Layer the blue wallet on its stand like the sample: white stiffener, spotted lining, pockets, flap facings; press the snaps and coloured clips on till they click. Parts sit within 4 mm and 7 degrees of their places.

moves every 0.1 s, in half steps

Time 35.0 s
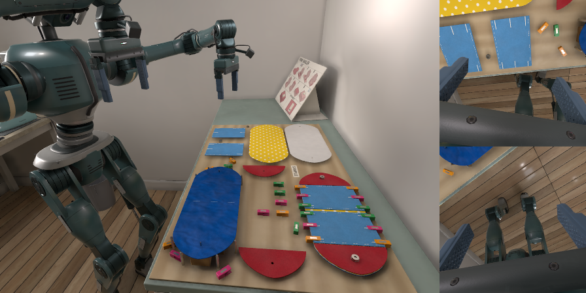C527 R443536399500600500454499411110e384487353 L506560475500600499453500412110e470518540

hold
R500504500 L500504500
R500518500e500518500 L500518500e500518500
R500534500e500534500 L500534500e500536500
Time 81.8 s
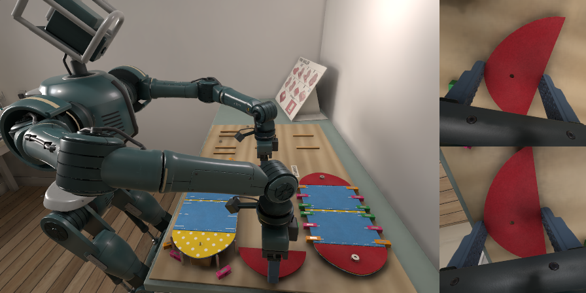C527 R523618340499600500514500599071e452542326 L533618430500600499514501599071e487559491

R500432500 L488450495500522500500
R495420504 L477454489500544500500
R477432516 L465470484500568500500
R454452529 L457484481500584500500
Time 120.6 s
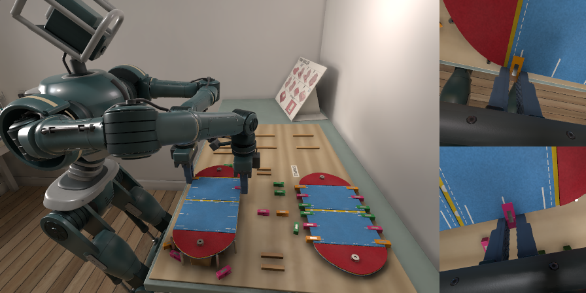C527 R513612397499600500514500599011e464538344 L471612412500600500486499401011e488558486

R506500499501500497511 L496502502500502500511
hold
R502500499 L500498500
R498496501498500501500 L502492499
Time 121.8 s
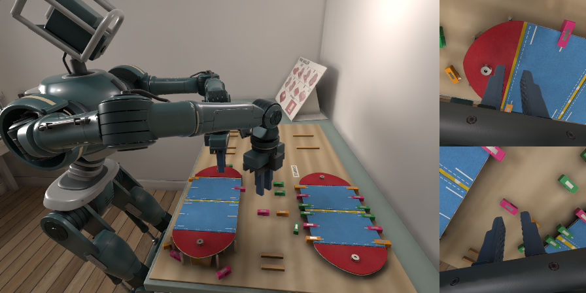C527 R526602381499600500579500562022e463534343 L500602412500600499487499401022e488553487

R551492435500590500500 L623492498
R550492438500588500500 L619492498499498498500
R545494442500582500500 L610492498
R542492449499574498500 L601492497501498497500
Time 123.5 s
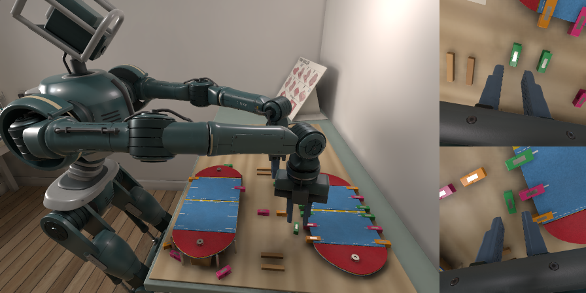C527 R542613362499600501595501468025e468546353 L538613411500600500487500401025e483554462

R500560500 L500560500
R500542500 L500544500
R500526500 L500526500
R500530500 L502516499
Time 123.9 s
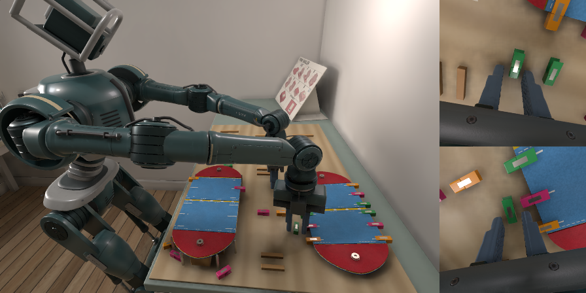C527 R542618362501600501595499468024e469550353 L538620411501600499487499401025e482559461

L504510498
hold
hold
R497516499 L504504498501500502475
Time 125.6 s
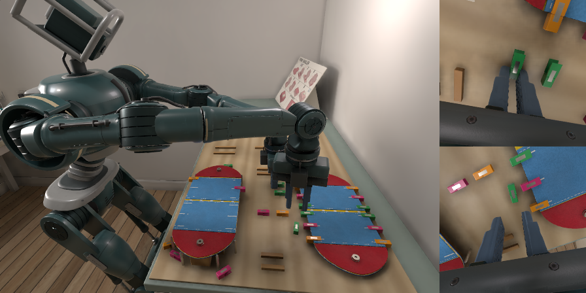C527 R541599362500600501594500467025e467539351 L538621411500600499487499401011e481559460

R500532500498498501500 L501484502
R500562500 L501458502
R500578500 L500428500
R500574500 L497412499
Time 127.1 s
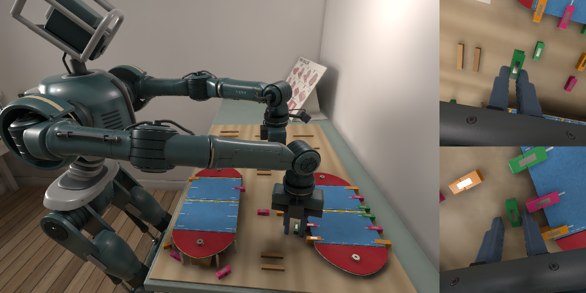C527 R541621362500600500595500468025e468551352 L538600411500600500487500401011e483549462

hold
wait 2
R500506500500500500475
hold
hold
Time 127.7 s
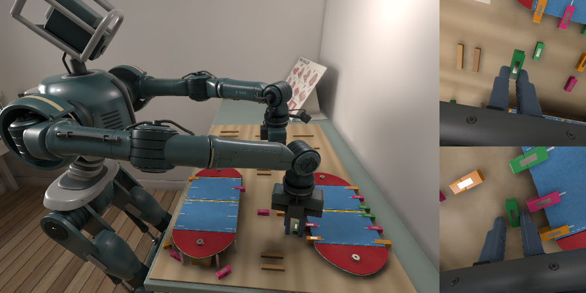C527 R541621362499600500595501468015e468551352 L538600411500600500487500401011e482549461

hold
R502506499
hold
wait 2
R500492500500498500500 L474502493
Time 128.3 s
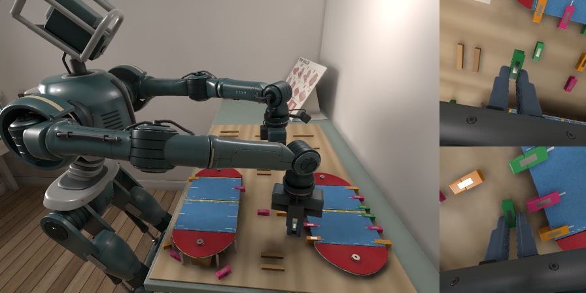C527 R541621362499600501595501468011e468551352 L538600411500600500487500401011e482549461

R500478500500496500500 L444502485
R492464511500482500500 L418500482
R481458520500458500500e490456480 L397500477499500503500
R470462530500434500500e484454472 L385500474
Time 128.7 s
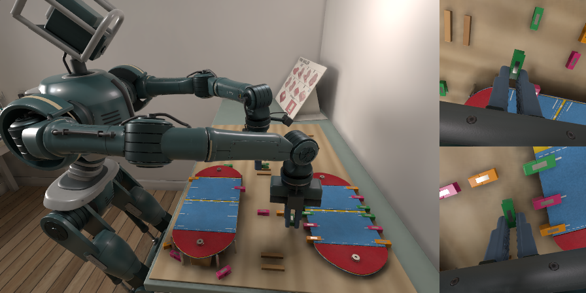C527 R539614365500600500599500484011e467545349 L522600407500600499487500401011e486550474

R462468536500420500500 L382500473
R459472540500412500500 L381500471
R460472542501410502500 L383500470
R460474542501410502500 L383500470
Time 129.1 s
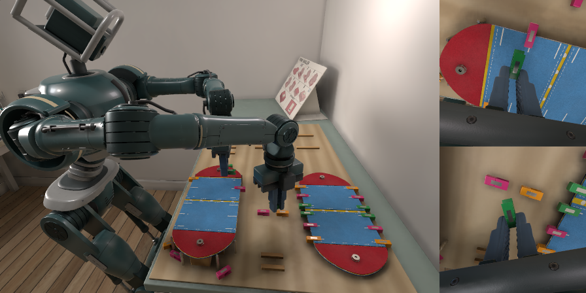C527 R531608373500600500589500546011e463538343 L496600401500600499487499401011e487550476

R460474542500410500500 L383500470
R459474540500410500500 L384500472500502500500
R462474541501412502500 L387500473
R467478534501426502500 L406500477
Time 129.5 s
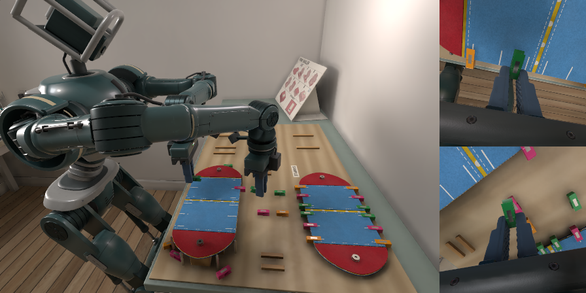C527 R522602382500600500540500592011e461534340 L471600395500600499486499401011e485550469

R478484524500448500500 L434500483
R486492513500470500500 L462500490
R495498507500486500500 L482500495
R499500503 L495500498
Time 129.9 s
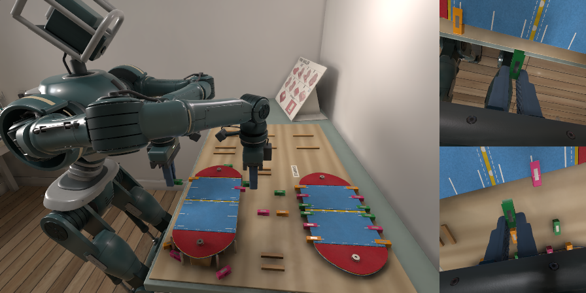C527 R518600385500600500514500599011e460533339 L461600392500600499486499401011e484550464

hold
R500500500
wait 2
R500516500 L500518500
R500544500 L501544502
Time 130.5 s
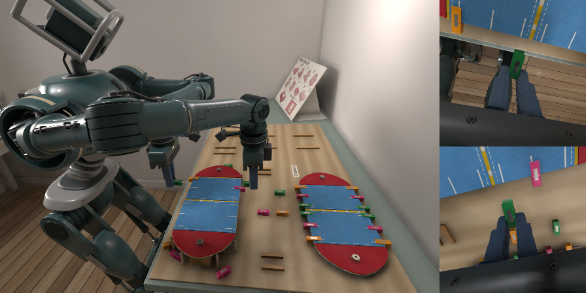C527 R518600385500600500514500599011e460534339 L460600392500600499486499401011e484551464

R500558500 L503556501
R498554501500498500500e506518504 L504552500
R492536502 L508536498
R483516502 L514518497
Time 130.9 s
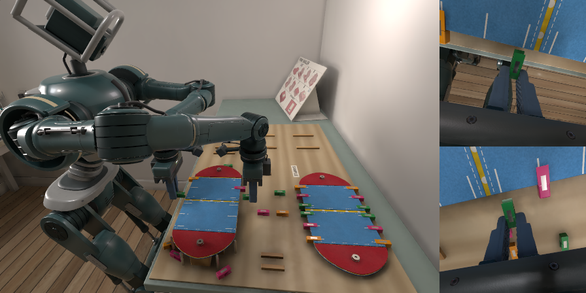C527 R518611386500600500513500599011e461538340 L461611392500600500486500401011e484556465

R482506500 L517506498
R487500502 L515500499
R492500502
hold
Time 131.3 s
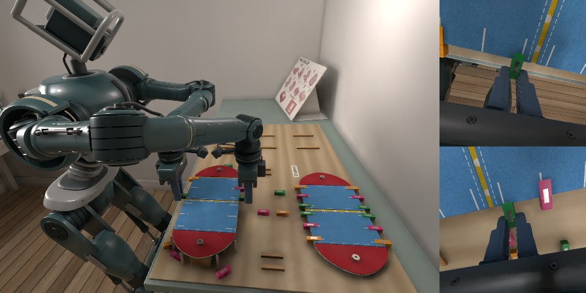C527 R515612386500600500513500599011e460538338 L464612392500600499486499401011e484556465

hold
hold
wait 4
R492500502 L506500499
R483500502501500502500 L514500497
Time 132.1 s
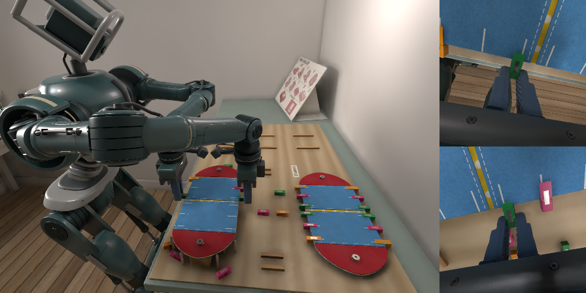C527 R514612386500600500513500599011e460538338 L464612392500600499486499401011e484556465

R479500502500500504500 L521498498499500498500
R475502503499500507500 L526498498500500496500
R473504504498498510500 L530500499501496493500
R464508504498496514500 L539500499501494488500
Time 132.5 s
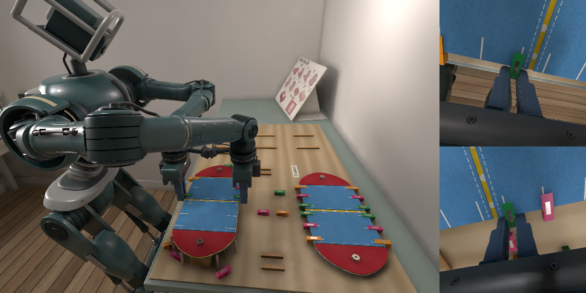C527 R512612386499600499514501599011e459537336 L467612391499600500485499401011e484556465

R461510506499498516500 L543498501500494487500
R459512507500498518500 L546498502
hold
L546498502499494485500
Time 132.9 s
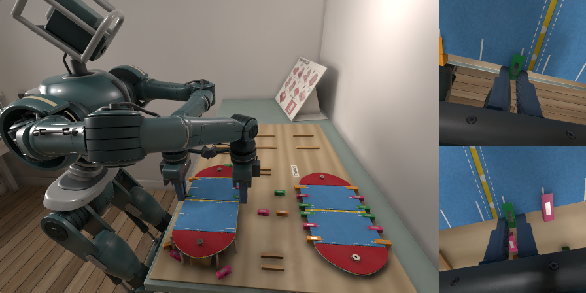C527 R511612386499600499513501599011e459537336 L467612391499600500486500401011e484556465

hold
hold
R473508504501498511500 L530500501500496491500
R487506504500498504500 L516500501500498496500
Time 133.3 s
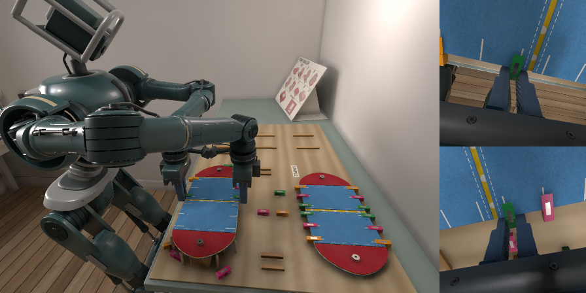C527 R511612386499600500513501599011e459537336 L467612391499600500486500401011e484556465

R497504504500500500500 L505500502499500498500
R505500502501500497500 L496500502498502501500
R507498501 L494500501
R506498499501502497500
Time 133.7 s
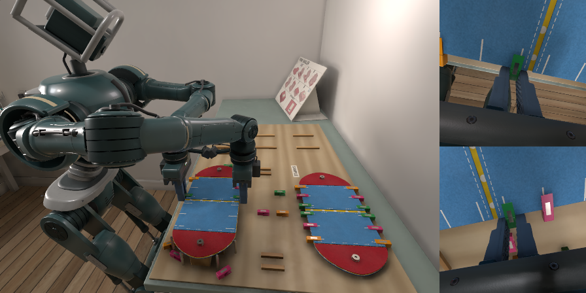C527 R511612386499600500514500599011e459537336 L467612391500600499486499401011e484556466

hold
hold
R506498499500500496511 L496500500501500502511
R504500500501500497500
R502498499500500500500 L498496501500500500500
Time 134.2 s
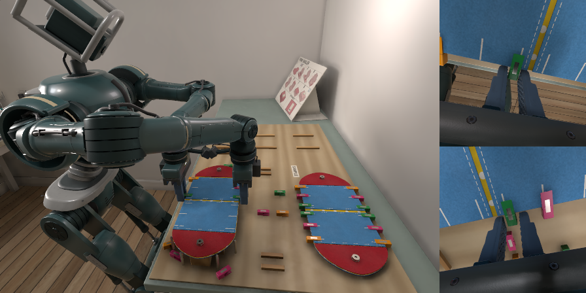C527 R512612386500600500514500599019e459537336 L467612391499600500486499401015e484556465

R500494500 L500490500
R501478502 L500472500
R501460497500498500500 L496454502499498498500
R496446487500486500500 L501446511499480498500
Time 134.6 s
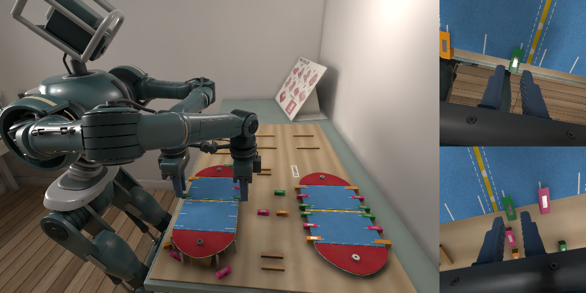C527 R512607386500600500513500599022e459535336 L466606391500600499486499401022e484553465

R485446474500470500500 L507450519500458500500
R470464452500444500500 L513470531501432502500e509494527
R458486432498420501500 L517490540501412502500
R451498422498410501500 L520500546500404500500
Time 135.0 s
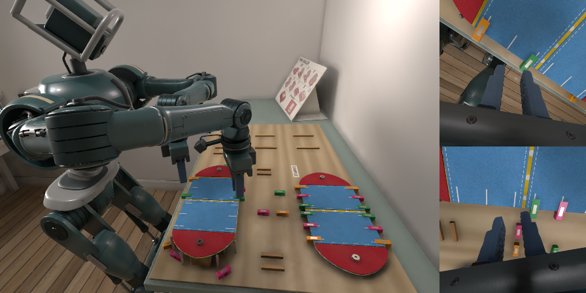C527 R507599378500600500482500598022e451533327 L468599397499600499525499403022e486551472

R448500421501406502500 L520502546500402500500
R447500419501404502500e431512440 L519500544500400500500
R449500418500404500500e427508446 L519500544500400500500
R449500423500404500500 L520500546500400500500
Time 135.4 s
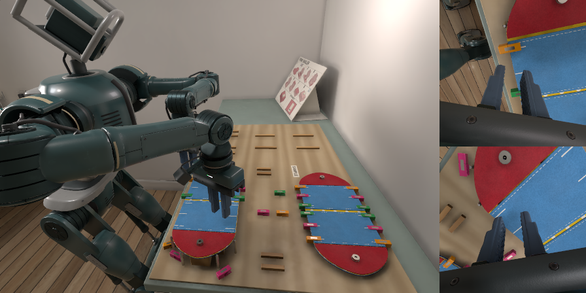C527 R495599358500600500417500556022e435535313 L473600408500600498588499453022e488551483

R451500431498404501500 L520500546501400502500
R455500453498406501500 L520500546501400502500
R457500476498404501500 L520500546500400500500
R459500493498404501500 L520500546500400500500
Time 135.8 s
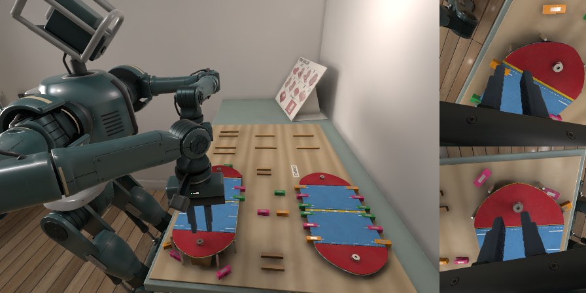C527 R485599348500600500401500487022e422540306 L478599418500600498596501527022e488551493

R458500500501404502500e470508488 L520500546501400502500
R459500502501404502500e471504490 L520500546503400501500
R461500501498406501500e471506490 L518500547502402499500
R461502501498406501500e471506492 L518500547500400500500
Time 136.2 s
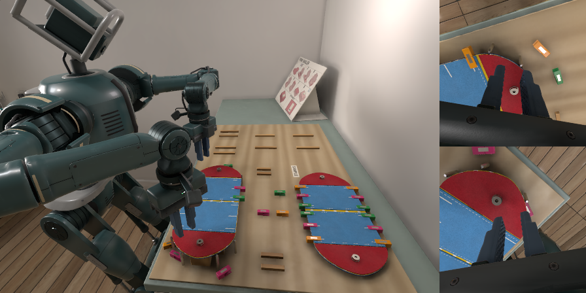C527 R476599348500600499434500425022e415541303 L482599428500600499552501585022e487551504

R462500503501410502500 L519500544500400500500
R470500501501430502500 L519500544501400502500
R482500500500452500500 L519500544501406502500
R491500500500474500500 L515502535500426500500
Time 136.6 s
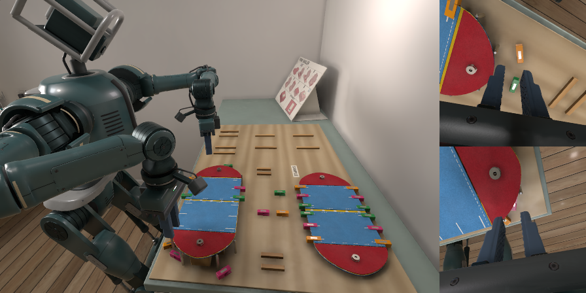C527 R469599348500600500482500402022e410543302 L487599438500600499481501598022e485551514

R496500500500490500500 L511500522500450500500
L505500511500472500500
L503500505502488499500
hold
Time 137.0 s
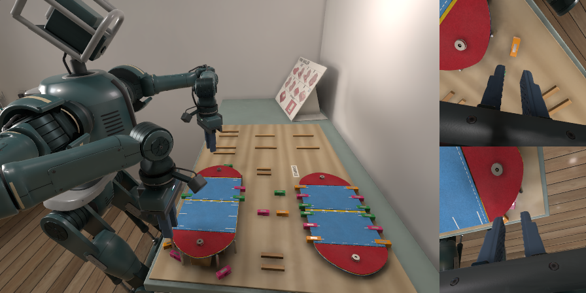C527 R469599348500600500486500401022e409543301 L488600441500600499457501590022e484551517

L500500500500500500500
hold
hold
R508498507508530489540 L500530500500500500503
R516496514519564480540 L500562500e499526498
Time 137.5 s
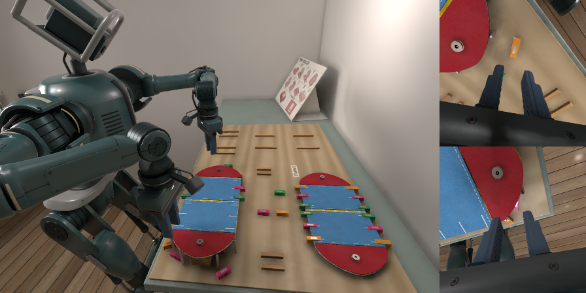C527 R470599349506600503471505404032e408544301 L488604441500600499457501590025e484553517

R520496519530586474540 L500576500500502500500e498532501
R521496521537592475540 L500574500500502500500e498534496
R520496517535576481540 L500562500e498528496
R514496511525552488540 L500544500
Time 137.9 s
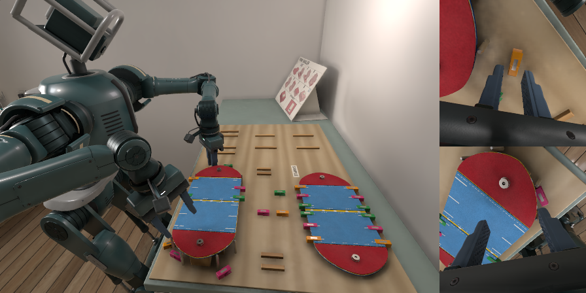C527 R474598353528595517426532441068e398548300 L488619441500600499457501590025e483559517

R507498505515528495536 L500526500
R504500503507512496500 L500516500
R501500502
hold
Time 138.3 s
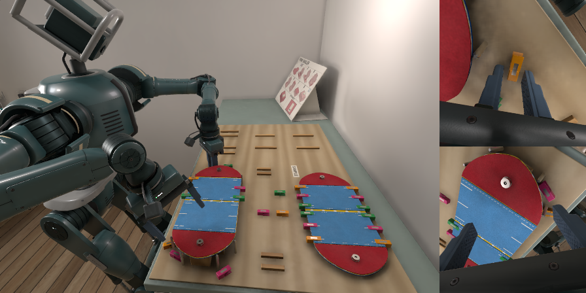C527 R475598354532593519422537450100e396549300 L488621441500600499457501590025e483561517

hold
R506524504 L500506500500500500475
R511546508
R516554510503500501500
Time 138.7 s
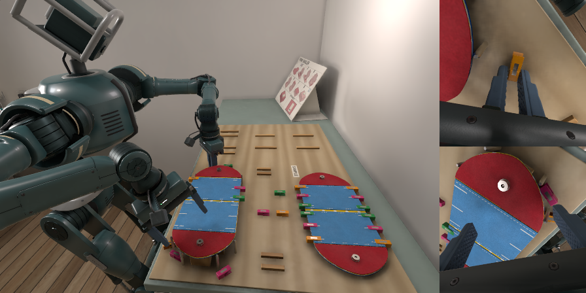C527 R476605355531593519422537450100e398549300 L488621441500600499457501590011e483561516

R519550511
R518540509500502500500
R512526507
R506514504
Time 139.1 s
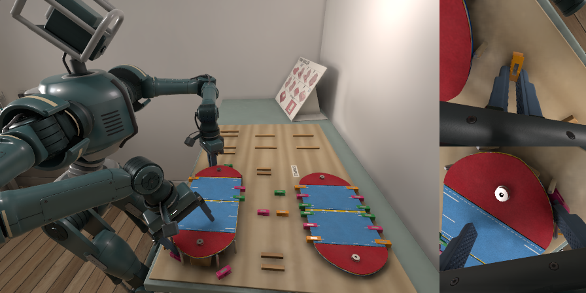C527 R479612357531593520421537451100e403549300 L488621441500600499457501590011e483561517

R503508501
hold
hold
R498506496 L500486500
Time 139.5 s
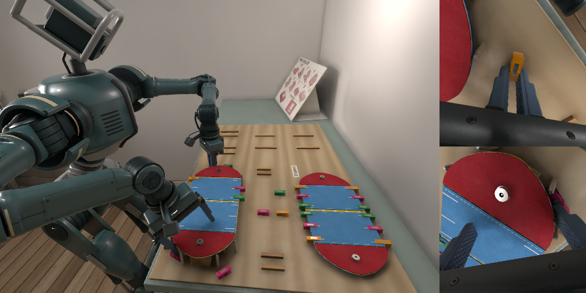C527 R479612357531593519421536450100e404549300 L488621441500600499457501590011e483561516

R492506493 L500460500
R486506489 L502428499
R480506487 L499410498
R480506487 L499420498
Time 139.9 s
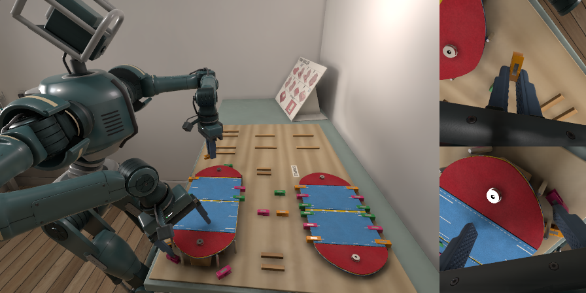C527 R477612355531593519421537451099e400550300 L488605441501600499457501590011e483555517

R480506487 L500444500
R484506490 L500472500
R488508493 L500490500
hold
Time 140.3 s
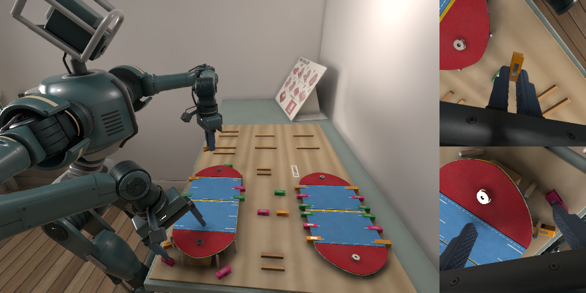C527 R474612353532593520422537450099e396551300 L488599441500600499457501590011e484551517

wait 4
L501502497
hold
hold
hold
R496498497500500500460
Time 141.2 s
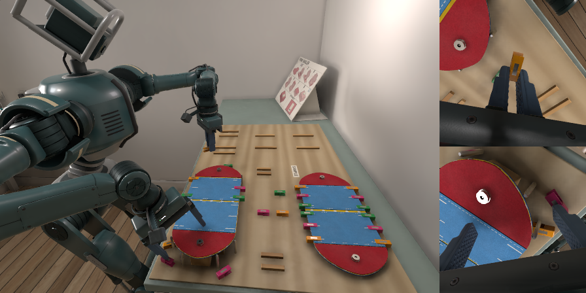C527 R474612353532593519422537450099e396551300 L488600441500600499457501590011e484551516

R494488496498498501460
R488470493493490504460
R473458486486480511460
R456458477474460524460
